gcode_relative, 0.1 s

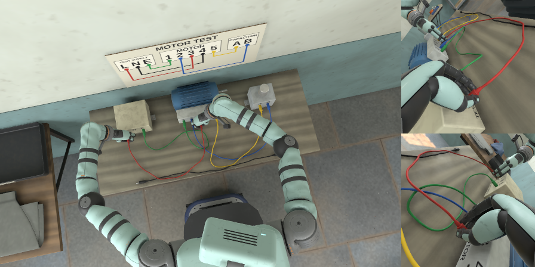R 532 3 65, -1 -1 -100, -5 100 -1, 6, tips 13 30 104, 18 49 105, 4 48 105. L 531 330 66, -3 -1 -100, 1 100 -1, 7, tips 13 -31 104, 18 -50 105, 3 -51 105. Base. Camera 196 33 1485, 21 -1 -98, -20 -98 -3

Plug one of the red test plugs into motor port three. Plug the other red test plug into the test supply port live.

T1 G91 G1 X2.8 Y0.0 Z0.1 A0.0 B0.0 C0.0 S0.0
T2 G91 G1 X3.0 Y0.1 Z-0.1 A0.2 B0.0 C0.0 S0.0
